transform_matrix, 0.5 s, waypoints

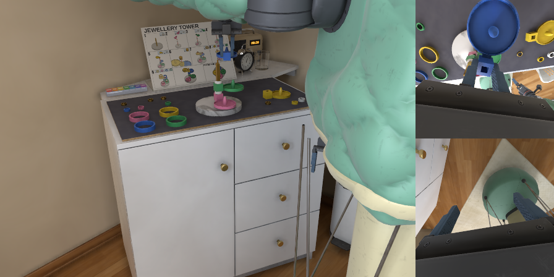R 441 -82 655, -14 10 -98, -56 -83 0, 110. L 788 218 1013, 1 0 -100, -18 -98 0, 28. Camera -634 472 1329, 90 -11 -42, -13 -99 -3
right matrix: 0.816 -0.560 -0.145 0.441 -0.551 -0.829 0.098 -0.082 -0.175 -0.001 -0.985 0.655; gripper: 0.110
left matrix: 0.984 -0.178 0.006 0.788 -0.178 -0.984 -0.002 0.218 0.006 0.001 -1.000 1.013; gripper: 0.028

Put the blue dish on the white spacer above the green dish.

right matrix: 0.816 -0.560 -0.144 0.441 -0.551 -0.828 0.097 -0.082 -0.174 0.000 -0.985 0.656
left matrix: 0.973 0.230 0.000 0.746 0.230 -0.973 0.004 0.261 0.001 -0.004 -1.000 1.040; gripper: 0.020
